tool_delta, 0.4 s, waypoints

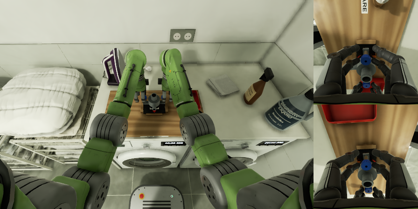R 59 612 493, 0 100 0, -2 0 -100, 30, tips 18 -23 146, 18 23 147, -18 23 146, -18 -23 146. L -89 611 488, 0 100 0, 2 0 100, 30, tips 18 23 147, 18 -23 147, -18 -23 146, -18 23 147. Base. Head 0 54. Camera 743, 0 82 58, 100 0 0

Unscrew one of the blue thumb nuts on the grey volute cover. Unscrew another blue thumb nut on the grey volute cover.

R494514500500500594495t500503500i500496500m500496500r500503500 L494513500500500595494t500495500i500504500m500503500r500496500 B500500500 E502499
